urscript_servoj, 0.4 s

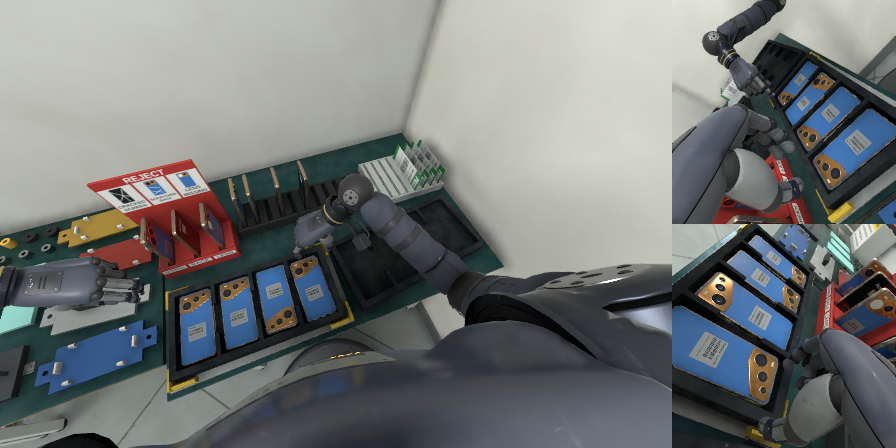R joints 15 19 -30 109 55 -86 -48, 398 -44 82, 0 2 -100, 2 100 2, 40, tips 15 9 124, 15 85 126, 6 44 74, -10 40 66, -22 39 59. L joints 57 92 -77 113 131 -58 -97, 358 331 195, 13 -14 -98, 10 99 -13, 28, tips 15 -26 125, 23 -68 125, 6 -68 125, -10 -40 66, -21 -39 60. Torso joints 779. Base. Camera 115 -19 675, 50 -15 -85, -29 -96 0
servoj([0.2582, 0.3242, -0.5174, 1.9042, 0.9544, -1.5090, -0.8351]) # right
rq_move(148) # right
set_thumb([0.015, 0.009, 0.124]) # right
set_index([0.015, 0.085, 0.126]) # right
set_middle([0.006, 0.044, 0.074]) # right
set_ring([-0.010, 0.040, 0.066]) # right
set_little([-0.022, 0.039, 0.059]) # right
servoj([0.9895, 1.5994, -1.3371, 1.9767, 2.2823, -1.0209, -1.6855]) # left
rq_move(182) # left
set_thumb([0.015, -0.026, 0.125]) # left
set_index([0.023, -0.068, 0.125]) # left
set_middle([0.006, -0.068, 0.125]) # left
set_ring([-0.010, -0.040, 0.066]) # left
set_little([-0.021, -0.039, 0.060]) # left
set_torso([0.779])
set_base([0.000, 0.000, 0.0000])

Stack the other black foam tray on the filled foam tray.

servoj([0.1079, 0.4650, -0.2508, 2.0006, 0.9422, -1.4339, -0.6776]) # right
rq_move(203) # right
set_thumb([0.014, 0.024, 0.125]) # right
set_index([0.015, 0.072, 0.126]) # right
set_little([-0.021, 0.040, 0.060]) # right
servoj([0.9288, 1.4961, -1.4022, 2.3158, 1.7560, -0.5999, -1.1952]) # left
rq_move(181) # left
set_torso([0.778])
